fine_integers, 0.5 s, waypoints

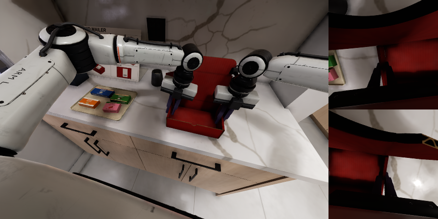R 492 -132 952, 0 0 -100, 1 -100 0, 9. L 488 90 955, 0 19 -98, 1 -98 -19, 16. Base. Head 16 48. Camera 145 22 1347, 65 19 -74, 28 -96 0
49179,-13212,95189,-31406,-163,-10,879,48795,8951,95514,-29487,-201,-11,1649,0,0,0,2801,8341

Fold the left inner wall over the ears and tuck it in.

49198,-13167,95228,-31354,-168,14,0,48755,8983,93587,-29326,-328,7,1152,-4,9,2,2796,8338
